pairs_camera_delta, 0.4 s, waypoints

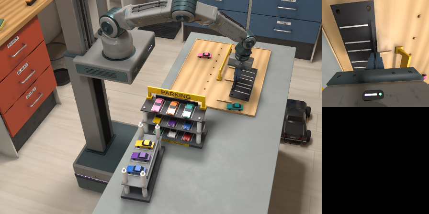R 369 -145 1886, -6 71 70, -94 -28 20, 4. Base. Camera 2041, -4 -74 -67

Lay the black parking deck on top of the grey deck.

position x=-48 y=-53 z=-122 rotation rx=-0.1 ry=+13.8 rz=+11.3 grip=-4 | base forward=+0 left=+0 turn_left=+0.0
